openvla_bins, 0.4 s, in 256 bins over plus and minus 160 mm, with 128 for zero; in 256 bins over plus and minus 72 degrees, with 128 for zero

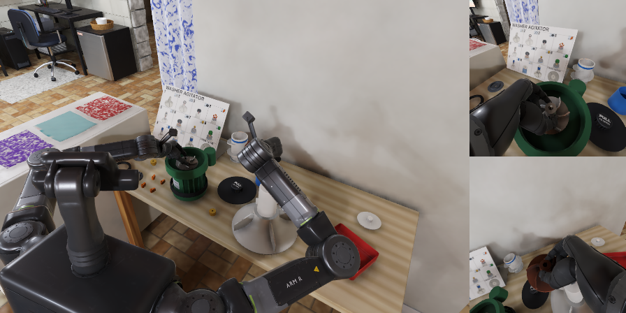R 80 -30 971, -33 6 94, 91 -23 33, 11, tips 15 29 124, 15 65 126, 7 45 63, -10 43 56, -22 42 51. L -203 10 1217, 57 58 58, 19 60 -78, 20, tips 15 -22 124, 15 -71 125, 7 -43 68, -10 -42 60, -21 -40 54. Base. Camera 928, 2 -80 -61

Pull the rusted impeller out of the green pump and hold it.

128 128 128 128 128 128 0 128 128 128 128 128 128 128 128 128 128 128 128 128 128 128 117 113 92 127 125 133 59 128 129 128 128 127 128 128 128 133 128 128 131 128 129 131 128 128 128
